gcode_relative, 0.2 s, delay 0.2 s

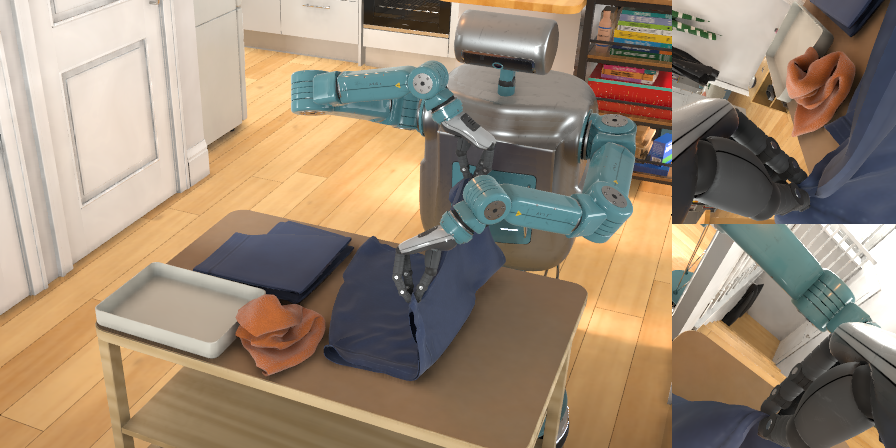R 374 14 1082, 1 1 -100, 9 100 1, 0, tips 14 34 124, 21 47 124, 4 46 125. L 678 -3 972, 35 0 -94, -18 98 -6, 0, tips 15 -37 126, 23 -51 126, 5 -50 127. Base. Camera 1942 439 1829, -80 -38 -47, -43 91 0

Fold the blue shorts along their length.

T1 G91 G1 X-1.9 Y-23.6 Z-6.0 A1.1 B-0.2 C0.0 S0.1
T2 G91 G1 X-1.2 Y-15.2 Z-4.7 A-0.1 B-0.4 C0.4 S0.0
